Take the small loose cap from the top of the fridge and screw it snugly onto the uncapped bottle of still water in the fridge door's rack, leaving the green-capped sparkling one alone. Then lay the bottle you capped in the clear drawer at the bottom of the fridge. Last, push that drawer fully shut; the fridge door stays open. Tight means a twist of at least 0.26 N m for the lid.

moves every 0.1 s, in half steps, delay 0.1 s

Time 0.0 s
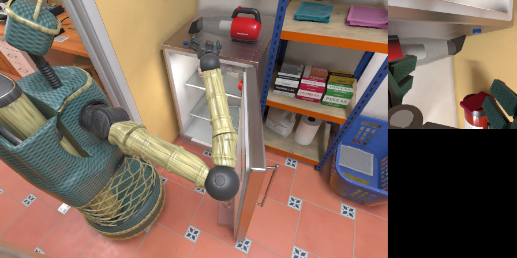C549 R500633502494507600407463497112e506668332

hold
R500496500
R500484500e500486500
R497470501e500470500
R497458501e500458500
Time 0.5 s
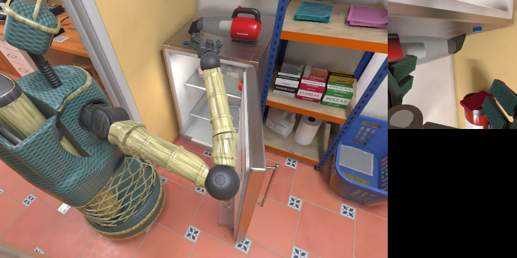C549 R500630502494507600407463497112e506665332

R497448501e502454501
R500452500e501458503
R499458502e501460503
R497458501e500458500
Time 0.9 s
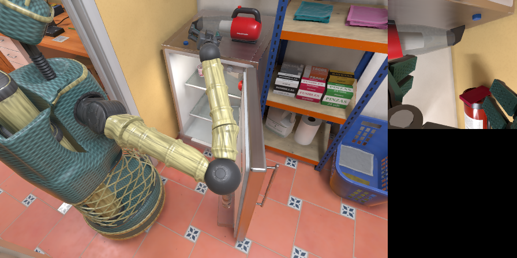C549 R500619503494507600407463497112e506655332

R497458501e500456500
R498458499e498458499
R500458500e500458500
R500460500e500462500
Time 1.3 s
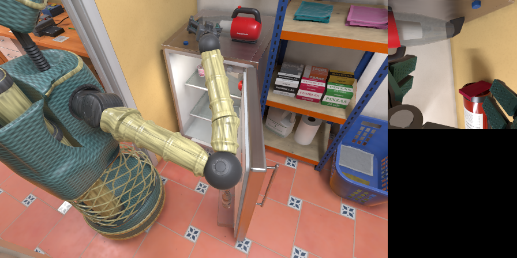C549 R500610502494507600407463497112e506646332

R497466501e500466500
R497466501e500466500
R497466501e500466500
R500472500e498468499
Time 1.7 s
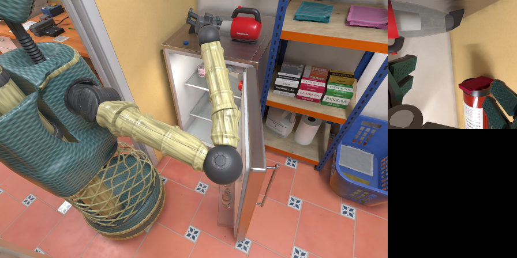C549 R500603503494507600407463497112e506638332

R500484500e497478497
hold
hold
hold
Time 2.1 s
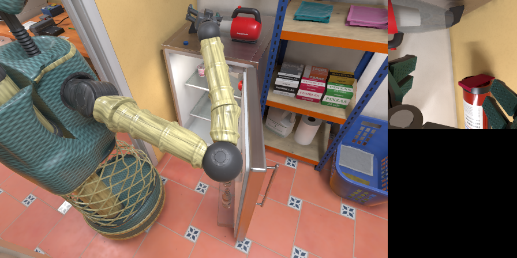C549 R500601502494507600407463497112e506636332

hold
R491504501497498501500
R484512502493498502500
R474526507486496503500
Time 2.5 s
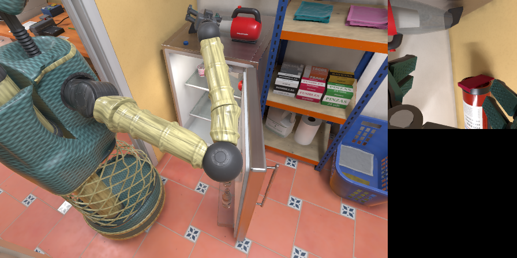C549 R499602503493509599407462497112e506635332

R462540509479492505496
R448552512472490506500
R441560513467488507494
R439564513465488508500
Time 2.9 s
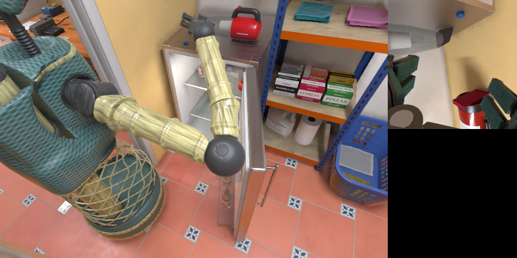C549 R489613505485527595409458498105e509630335

R437564512463488507500
R435564511463488507500
R437566514465486508496
R437566512465486508500
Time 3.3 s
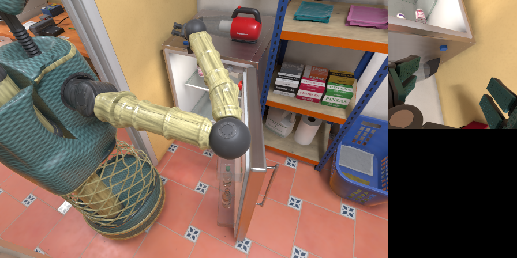C549 R475628508475550583412452502101e513618344

R438566510463488507500
R440568506463488507500e519444566
R442570505463488507496
R446574500464490505500
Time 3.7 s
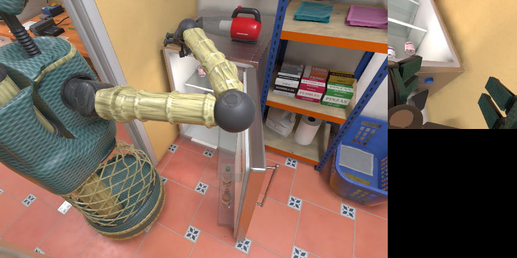C549 R462643509464569563415449508097e517606358

R448576497464490503500
R447580492463490503500
R451584487463490501496
R457588483464490499500
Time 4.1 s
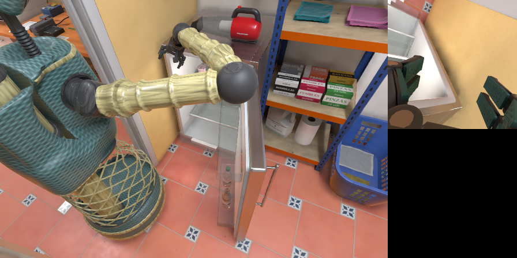C549 R451661508459582540415450515093e519595375

R460594476462492498500
R467596470464492494500
R473598464464492492500
R481598456467494491500
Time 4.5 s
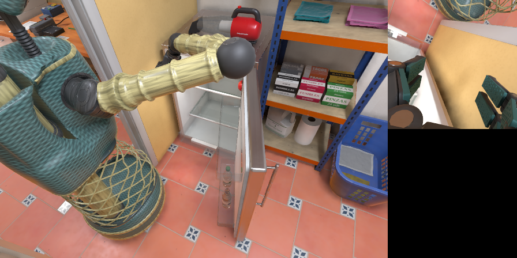C549 R444682501460591513412458523093e520589395

R487598452470494488500
R493594448471496486500
R498592445474496485500e495504573
R503592443477496482500e497510568
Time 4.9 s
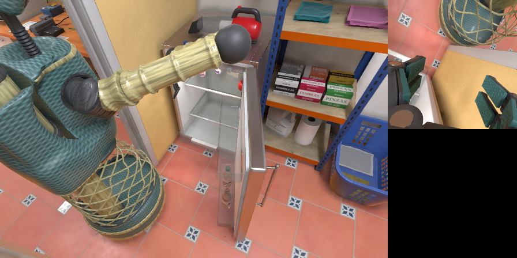C549 R442707488470595489407474528093e520588411

R508592441477496482500
R509590439477496482500
R508590441479496481500
R508588441479496481500
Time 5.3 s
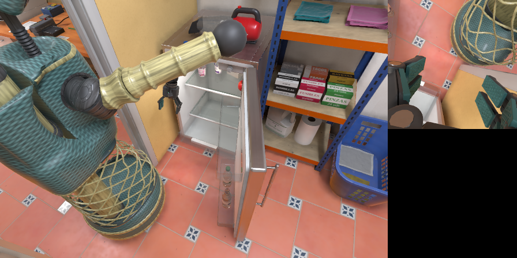C549 R443724477482595475405489528093e519592427

R511588440479496483500
R511588440479496483500e488548581
R509590439479496481500e487554583
R509590439479496481500e482564585
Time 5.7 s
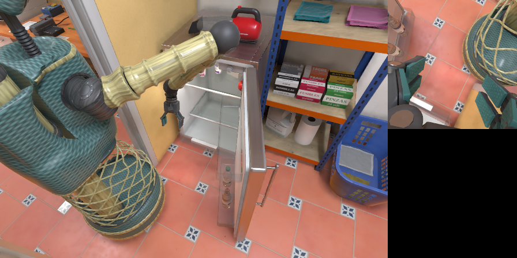C549 R446747461496590457404508525093e516602445

R511588440479496483500
R513586440479494483500
R513586439479490483500
R516586437479486483500
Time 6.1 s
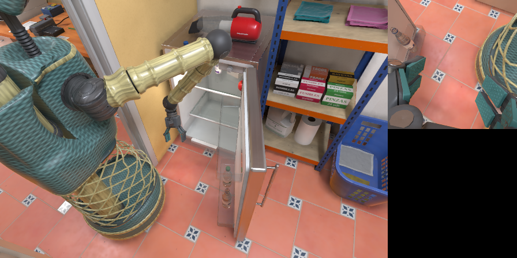C549 R449764449508583444404522519093e511618462

R519584434478482485500
R524580434479478488500
R527576436479474488500
R528568440480470490500e457594545
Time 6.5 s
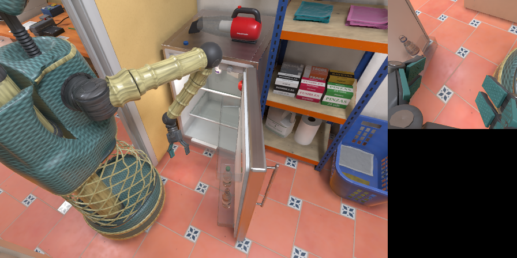C549 R454782435526571434406533499093e502639476

R526560444481468493500
R529552447483466495500
R529546453484466496500
R529540458486466499500
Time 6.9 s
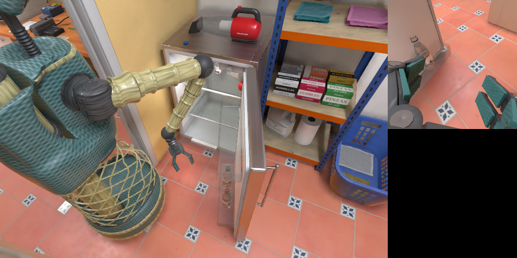C549 R460794423545560434411535471093e492657484

R529534458486466499500
R530530462485464500500
R529526464486464503500
R530522467488464504500
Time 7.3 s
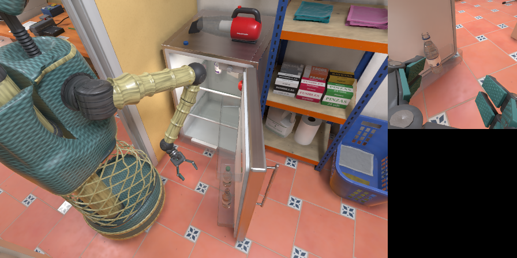C549 R467802414561553442422529445093e483670488

R529518469488464504500
R529518469488466504500
R529518469488466504500
R529520469486464503500
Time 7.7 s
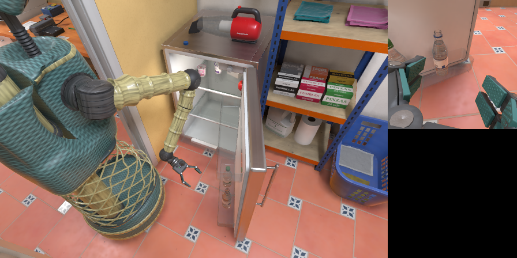C549 R474806407574550455439521424093e476680490

R527520470488464504500
R529518470488464504500
R529518470488466504500
R528520468487466506500
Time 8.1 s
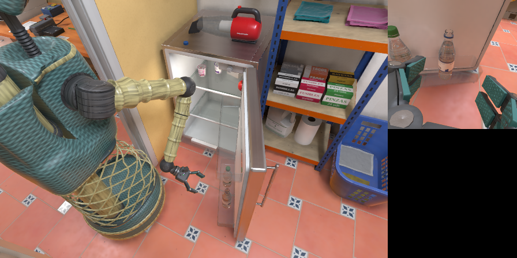C549 R480810401582549471461511408093e468692489

R527518470487466506500
R523516475489470502500
R519512479491476501500
R512508485495484502500
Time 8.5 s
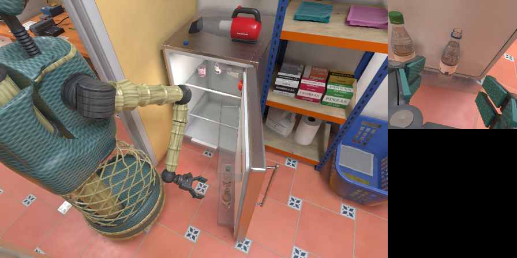C549 R486814395586549486483502402093e462702486

R508506490497490503500
hold
hold
hold
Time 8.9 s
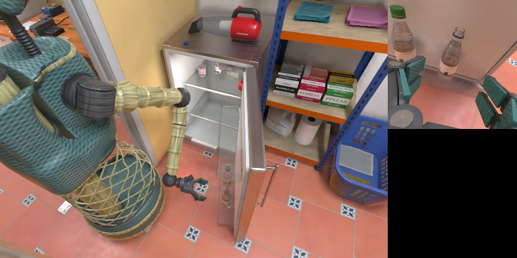C549 R487815394586550489487500401093e461704485

R506504500500500500497
R513514499
R524526499
R533538498
R546552497
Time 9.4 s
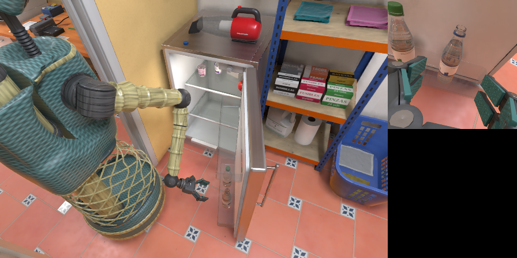C549 R491819393586550489487500401090e462706482

R557562497e507528466
R562562496500500500500
R562554496500500500497
R560540495
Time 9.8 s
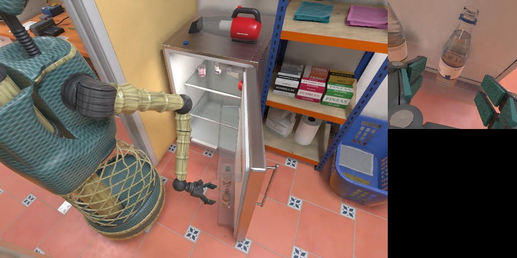C549 R504832392586549489487500401090e464711474

R553530495
R549518496
R543510493
R536506495
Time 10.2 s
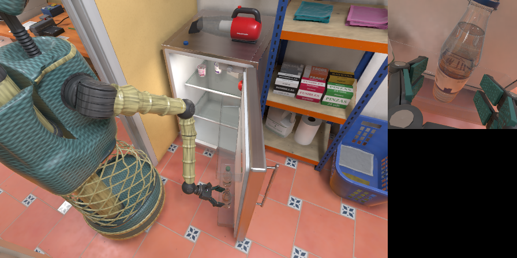C549 R515838391586550489487500401087e468712469

R529504496
R520502499
R510502497
R504500500
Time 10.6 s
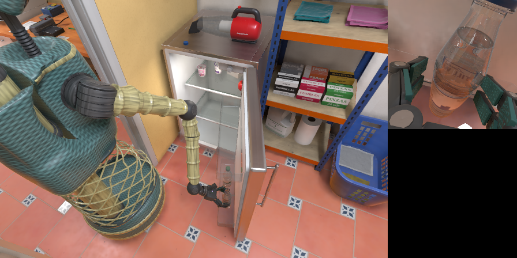C549 R521839391586550489487500401087e470712467

hold
hold
hold
R500500500500500500465
hold
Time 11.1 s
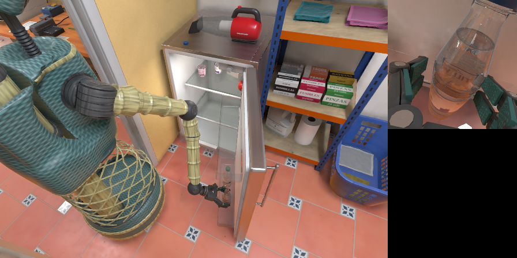C549 R521839391586550489487500401087e470712467

hold
hold
hold
hold
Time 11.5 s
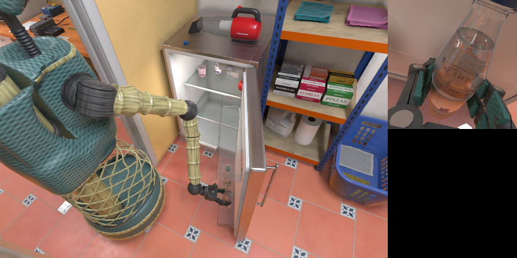C549 R521839391586550489487500401059e470712467

R500498500500500500493
hold
hold
hold
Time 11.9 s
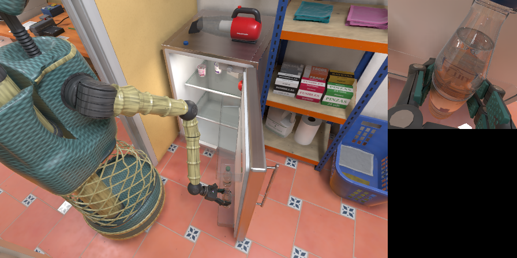C549 R521839391586550489487500401059e470712467

hold
hold
hold
R500498500500500500504
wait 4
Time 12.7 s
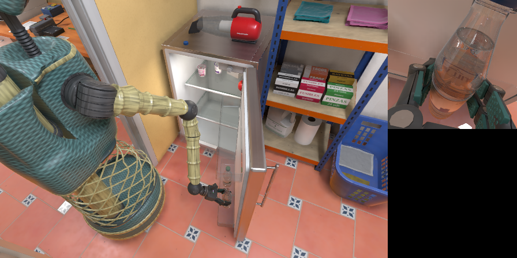C549 R521839391586550489487500401059e470712467

R498488499
R498478499
R500460500e505478521
R499442502e508468529
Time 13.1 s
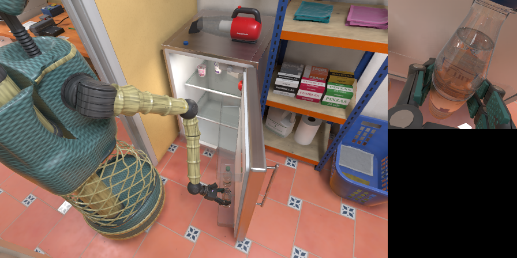C549 R521835390586550489487500401059e471709469

R499424502e515456534
R500414500
R497410503
R487414510
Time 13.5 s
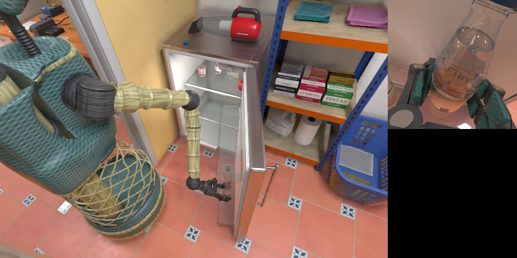C549 R521817391585551489487500401059e475698477

R462436530499502497500
R437464552499506497500e470468555
R420488567501508498500e456478558
R418500573501506498500
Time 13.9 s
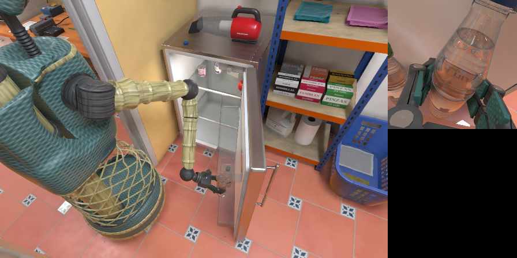C549 R508808401585550486484500401059e471689488

R426512579500506500500
R437522585500506500500
R447530591500506500500
R455536592500506500500
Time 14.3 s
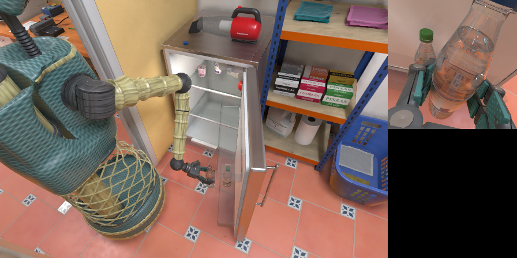C549 R494813419585550482479500402059e462686497

R463540595500506500500
R463542595500506500500e463496524
R462542597502506501500e462500521
R462542592502506501500
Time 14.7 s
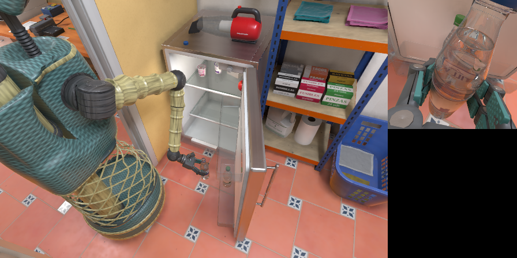C549 R486822440584550478474500403059e454685502

R466548586500506500500
R470558576500504500500
R475572559
R482582540502502501500
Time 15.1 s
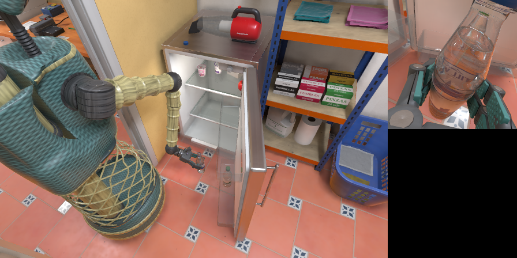C549 R479836457583549474471500404059e448692502

R489586522
R495584507
R498574499
R501560498
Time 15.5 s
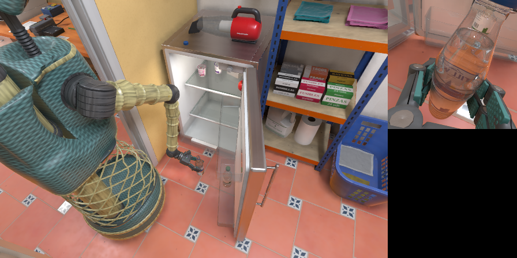C549 R478854460583549474470500405059e444707492

R500540500
R500522500
R498508499
hold
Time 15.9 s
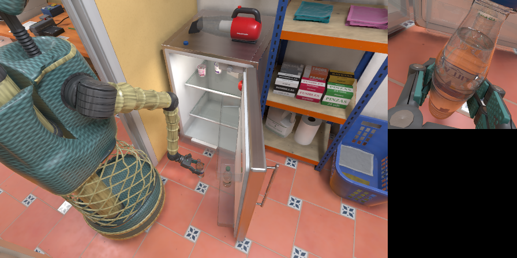C549 R478860459583550474470500405059e442713488

R500498500
hold
hold
hold
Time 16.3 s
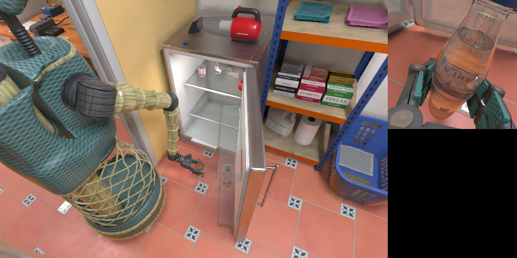C549 R478860459583550474470500405059e442713488

R500500500
R500504500
R500508500
R499508502
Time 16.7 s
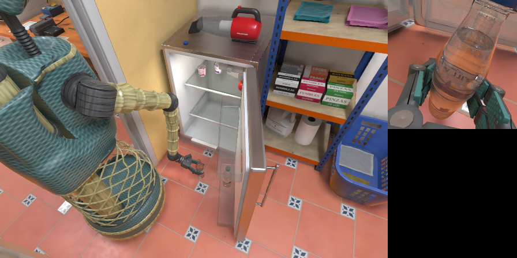C549 R478862460583550474470500405059e442714487

R498508499
R498508499
R500508500
R500498500
